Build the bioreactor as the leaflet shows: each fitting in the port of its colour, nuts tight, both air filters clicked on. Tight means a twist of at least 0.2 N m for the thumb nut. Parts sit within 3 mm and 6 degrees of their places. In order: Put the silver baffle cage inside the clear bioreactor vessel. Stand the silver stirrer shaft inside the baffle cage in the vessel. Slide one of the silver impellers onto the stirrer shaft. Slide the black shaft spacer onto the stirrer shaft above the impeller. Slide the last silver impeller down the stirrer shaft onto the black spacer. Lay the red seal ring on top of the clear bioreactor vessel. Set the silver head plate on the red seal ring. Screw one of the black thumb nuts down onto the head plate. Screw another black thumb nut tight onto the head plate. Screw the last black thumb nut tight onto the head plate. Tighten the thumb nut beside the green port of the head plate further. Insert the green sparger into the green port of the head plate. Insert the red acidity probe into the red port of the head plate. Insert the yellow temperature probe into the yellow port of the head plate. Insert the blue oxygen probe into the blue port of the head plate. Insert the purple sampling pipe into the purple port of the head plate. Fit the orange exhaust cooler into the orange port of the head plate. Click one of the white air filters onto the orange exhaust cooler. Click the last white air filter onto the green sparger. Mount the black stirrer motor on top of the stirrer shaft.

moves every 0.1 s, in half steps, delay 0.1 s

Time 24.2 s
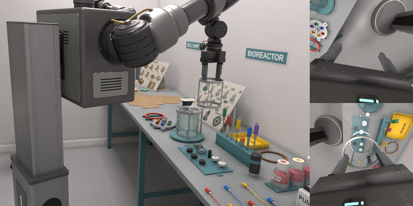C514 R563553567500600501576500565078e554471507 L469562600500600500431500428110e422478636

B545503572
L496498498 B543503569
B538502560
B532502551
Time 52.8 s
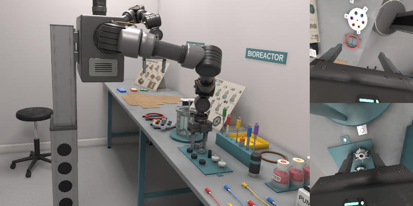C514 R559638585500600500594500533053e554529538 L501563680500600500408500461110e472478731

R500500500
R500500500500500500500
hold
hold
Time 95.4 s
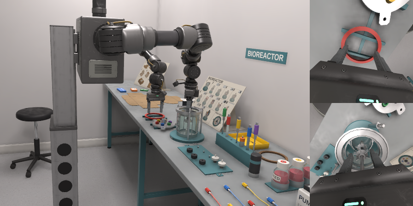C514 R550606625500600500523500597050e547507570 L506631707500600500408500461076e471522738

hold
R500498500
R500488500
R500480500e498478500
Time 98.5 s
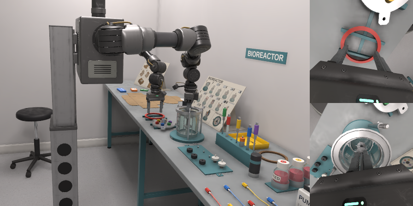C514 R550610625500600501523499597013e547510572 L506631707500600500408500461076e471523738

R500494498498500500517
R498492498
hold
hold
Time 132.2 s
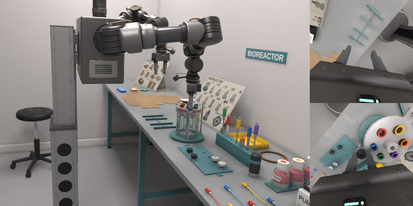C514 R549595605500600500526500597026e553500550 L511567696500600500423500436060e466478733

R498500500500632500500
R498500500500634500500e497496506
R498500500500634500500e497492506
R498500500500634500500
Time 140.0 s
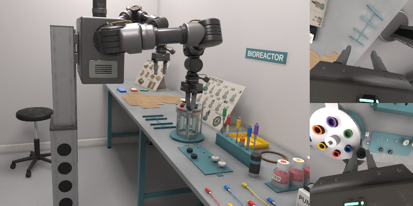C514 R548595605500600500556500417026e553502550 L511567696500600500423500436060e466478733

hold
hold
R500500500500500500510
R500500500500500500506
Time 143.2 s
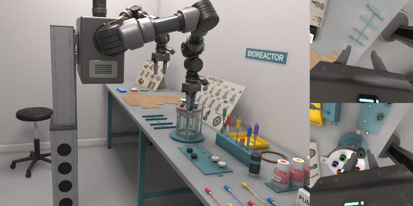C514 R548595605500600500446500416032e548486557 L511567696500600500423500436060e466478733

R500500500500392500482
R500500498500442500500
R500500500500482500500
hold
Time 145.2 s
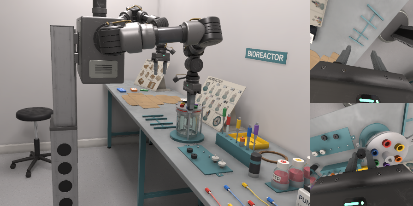C514 R549595605500600500481500598026e553501550 L511567696500600500423500436060e466478733

R496500500500630500500e500502500
R496500500500632500500e500498500
R496500500500634500500
R496500500500634500500e500498500
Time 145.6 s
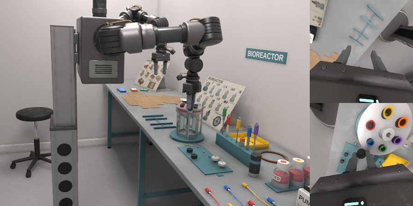C514 R549595605500600500564500577026e553501550 L511567696500600500423500436060e466478733

R498500500500634500500e500496498
R498500500500632500500
R498500500500632500500e500498500
R498500500500632500500e500498500
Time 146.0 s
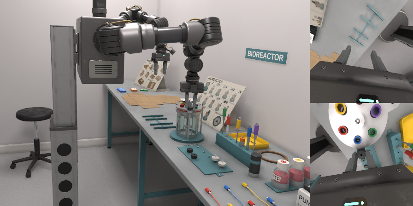C514 R548595605500600500600500497026e553501550 L511567696500600500423500436060e466478733

R498500500500632500500
R498500500500634500500
R498500500500606500500e502516496
R500500500500560500500
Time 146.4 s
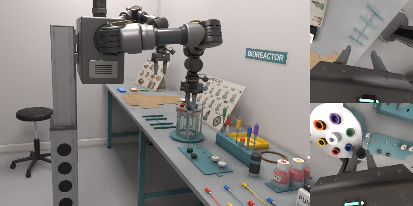C514 R548595605500600500561500421026e553503549 L511567696500600500423500436060e466478733

hold
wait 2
R500500500500500500510
R500500500500500500507
hold
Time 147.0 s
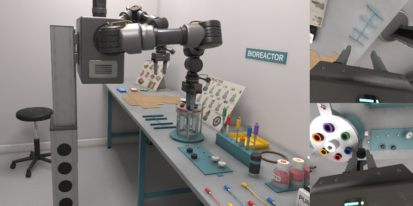C514 R548595605500600500548500412026e554504549 L511567696500600500423500436060e466478733

hold
hold
hold
R498476498500498500500e496472502
R499456494500494500500e492444497
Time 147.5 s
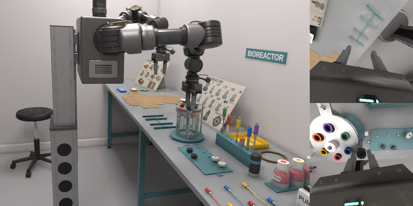C514 R548595605500600500548500412033e554504549 L511567696500600500423500436060e466478733

R501454476500476500500
R501474452500454500503
R503508420500424500500
R505538398500400500505e510508411
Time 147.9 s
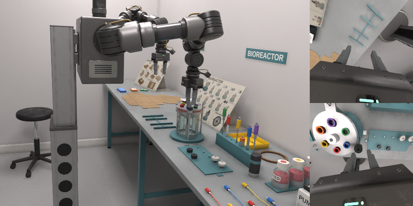C514 R548588601500600500561500421033e553495545 L511567697500600500423500436060e466478733

R504562388500390500500e508524404
R502574388500388500500e504534408
R502584390500392500500e500544411
R503586396500396500503e497546419
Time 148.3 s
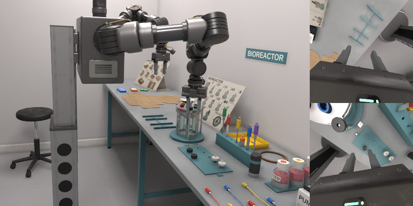C514 R549598580500600500597500478038e554499528 L511567696500600500423500436060e466478733

R503590404500404500500e493564417
R502594410500410500500e491578421
R500590426500426500500e487574436 Le500502500
R504572446500446500500e487558452
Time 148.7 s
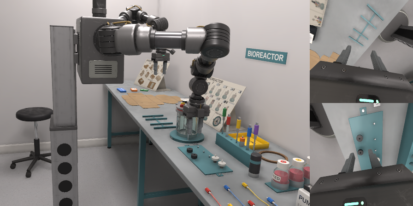C514 R549616561500600500590500543041e553511511 L511567696500600500423500436060e466478733

R502554468500466498500e488554466
R500540482500480498500
R499526492
R500518496500496500500
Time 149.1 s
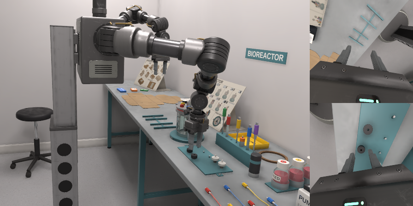C514 R550628553500600500575500566041e551522504 L511567696500600500423500436060e466478733

R500510500
hold
hold
R500498500
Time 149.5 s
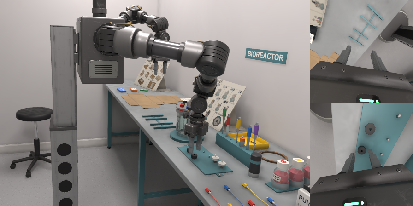C514 R550630553500600500574500567041e550523504 L511567696500600500423500436060e466478733

hold
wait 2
R500504500500484500500
R500510502500468500500
R500518502500462500500
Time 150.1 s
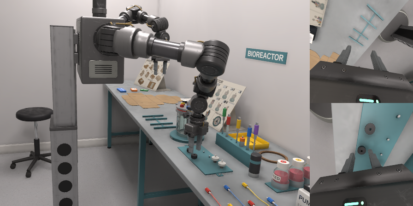C514 R550630553500600500572500569041e550523504 L511567696500600500423500436060e466478733

R500524500500466500500
R498526498500478500500
R498522500500490500473
R500512500
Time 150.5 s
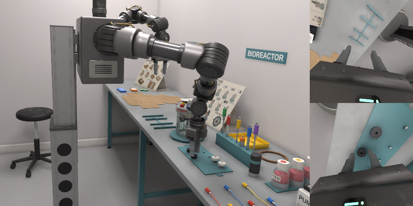C514 R550635553500600500555500584041e551526505 L511567696500600500423500436060e466478733

hold
hold
hold
hold
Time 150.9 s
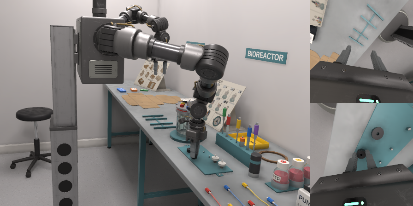C514 R550636553500600500554500584025e550527506 L511567696500600500423500436060e466478733

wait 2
R500474500
R500444502500498500500
R498406514500486500500e506430497
R493384525498470500500e509414511 Le500500500
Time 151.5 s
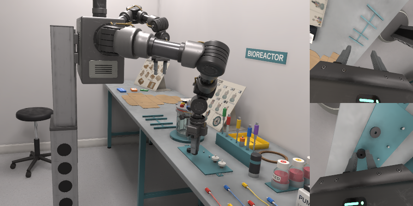C514 R550629553500600501553500585025e551524504 L511567696500600500423500436060e466478733

R493376546498442500500e511408531
R489382565500418500500e510406555
R487394585500396500500e510412576
R486408593500384500500e507424587
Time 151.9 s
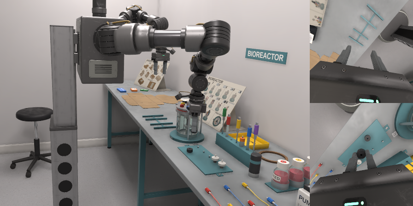C514 R548606563500600501514499599025e552507509 L511567696500600500423500436060e466478733

R485426599498376502500e504438595
R485440599500374500500e497446600
R485452601500374500500
R485458601502374500500
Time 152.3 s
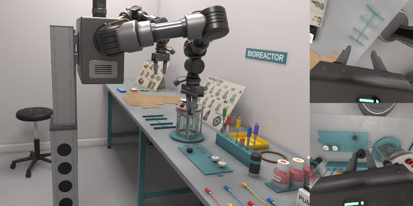C514 R545592582500600500436500577025e553493527 L511567696500600500423500436060e466478733

R485466601500374500500
R485472599500374500500e479466598
R485478599500374500500e475468596
R485482597500374500500e469474595
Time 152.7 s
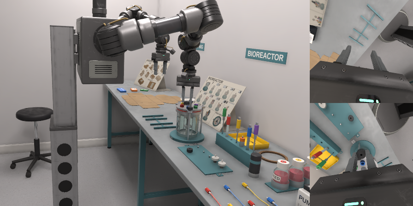C514 R543586601500600499400500502025e550486547 L511567696500600500423500436060e466478733

R483488599502372500500e465480595
R483494599500374500500
R485500599500374500500
R485506597500376500500
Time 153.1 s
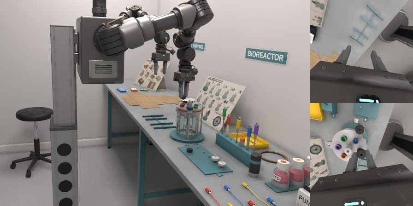C514 R540584621500600499432500427025e544481566 L511567696500600500423500436060e466478733

R487510585502392500500
R490514569502410500500
R493518547500436500500
R495520532500456500500
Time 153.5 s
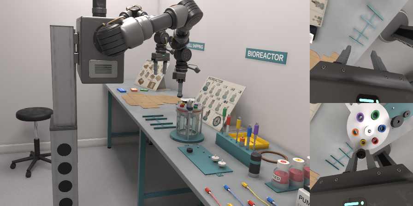C514 R537586637500600500495500400025e535482582 L511567697500600500423500436060e466478733

R496520518500474500500
R499516510502486500500
R500510502
hold
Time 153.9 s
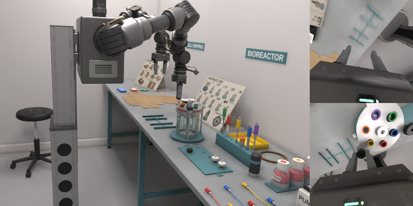C514 R537590640500600500512500401025e532484588 L511567696500600500423500436060e466478733

R500500498
hold
hold
R502508500
R502516502
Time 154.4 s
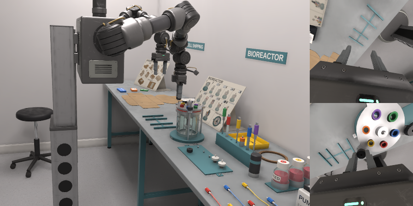C514 R537590640500600500512500401025e533485587 L511567696500600500423500436060e466478733

R502522500
R500520500
R500514500
R500506500
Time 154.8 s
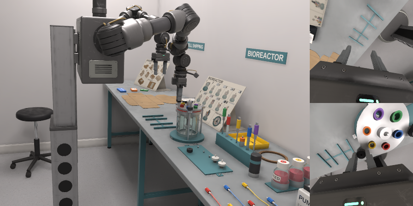C514 R537594640500600500512500401025e533487588 L511567696500600500423500436060e466478733

hold
hold
R500502500500548500500e513522493
R500502500500596500500
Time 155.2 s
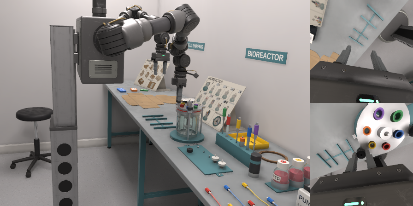C514 R537594640500600500510500400025e533488588 L511567696500600500423500436060e466478733

R500502500500626500500
R500502500500630500500
R500502500500630500500
R500502500500630500500
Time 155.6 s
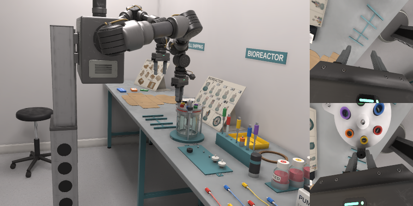C514 R537594640500600500435500424025e537494586 L511567696500600500423500436060e466478733

R500502500500632500500
R500502500500632500500
R500502500500632500500e509528493
R500502498500630500500e504516496
